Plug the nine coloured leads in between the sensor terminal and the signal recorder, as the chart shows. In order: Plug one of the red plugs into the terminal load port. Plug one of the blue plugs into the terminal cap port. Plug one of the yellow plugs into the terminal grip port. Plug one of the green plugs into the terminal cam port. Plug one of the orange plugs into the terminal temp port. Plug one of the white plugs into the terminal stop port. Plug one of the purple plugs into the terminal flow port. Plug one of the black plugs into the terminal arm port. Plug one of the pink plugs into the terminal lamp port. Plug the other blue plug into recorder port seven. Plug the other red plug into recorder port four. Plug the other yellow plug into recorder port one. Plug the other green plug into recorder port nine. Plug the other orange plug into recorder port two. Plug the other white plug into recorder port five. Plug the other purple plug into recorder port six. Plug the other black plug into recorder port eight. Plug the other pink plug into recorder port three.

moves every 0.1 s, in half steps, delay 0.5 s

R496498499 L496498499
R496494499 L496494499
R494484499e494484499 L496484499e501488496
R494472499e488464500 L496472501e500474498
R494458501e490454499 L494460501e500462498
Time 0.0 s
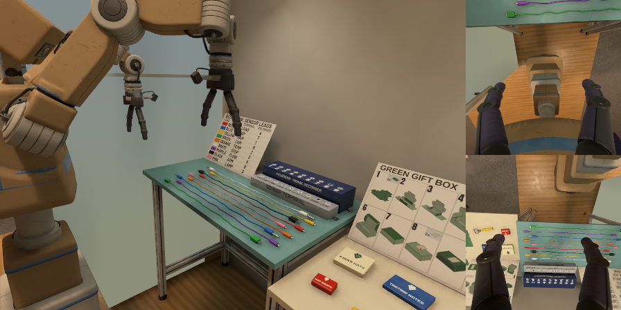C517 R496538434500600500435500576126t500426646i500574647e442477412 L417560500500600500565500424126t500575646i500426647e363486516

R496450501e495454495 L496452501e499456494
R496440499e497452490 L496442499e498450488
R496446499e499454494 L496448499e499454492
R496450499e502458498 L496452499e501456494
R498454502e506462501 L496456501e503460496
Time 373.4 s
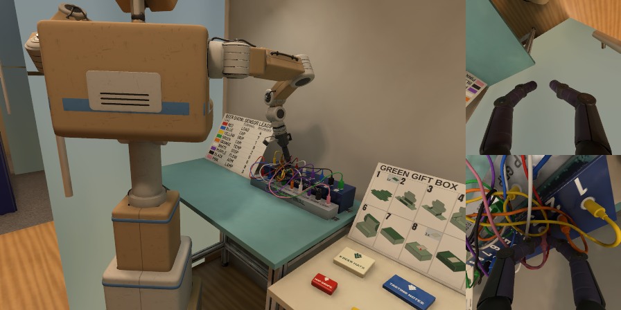C517 R571601549533594501501499600005t500490645i500511646e563501510 L388558550491594533403499476020t500518646i500482647e352462534

R497510495
hold
R499508496
hold
R499506496
R499508496
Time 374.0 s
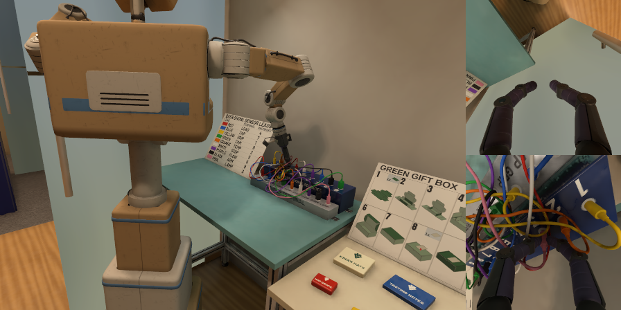C517 R571602549533594501501498600005t500490645i500511646e563501511 L388558550491594533403499476020t500518646i500482647e352462534

hold
hold
R499506496
hold
hold
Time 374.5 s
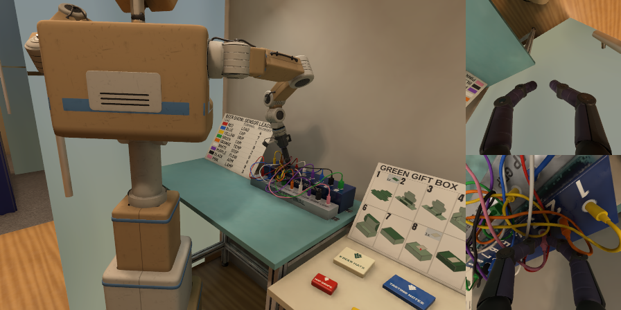C517 R570603549533594501501498600005t500490645i500511646e563502511 L388558550491594533403499476020t500518646i500482647e352462534

Rt500528483i500459472
R499504496t500518490i500471483
R499502496t500502498i500493496
R499498496t500492501i500506500
R495484495t500492501i500507501
R490466497t500493501i500508501
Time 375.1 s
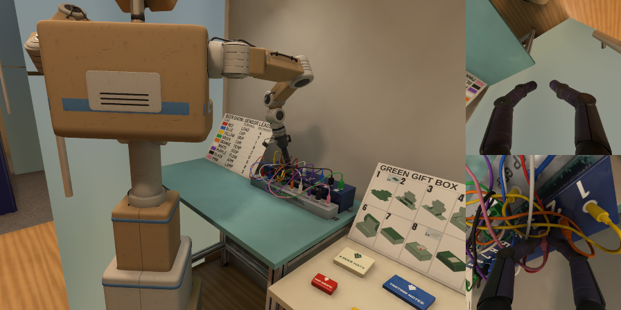C517 R570603549533594501501498600005t500490645i500511646e563502511 L388558550491594533403499476020t500518646i500482647e352462534

R484442498t500495501i500506501
R480420495t500499500i500505501
R481396493t500501500i500500501e503444492
R476384486i500498500e501422492
R453398463e492422497
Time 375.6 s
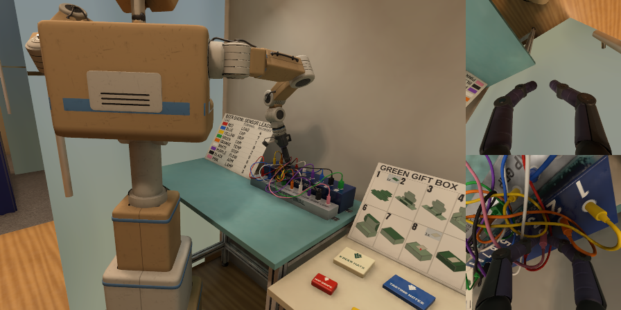C517 R570600549533594501501498600019t500481646i500517646e564500510 L388558550491594533403499476020t500518646i500482647e352462534

R428424439e484424502
R423448432e477432509
R430462437e474448514
R448474452e476462515
R463480464e478468513
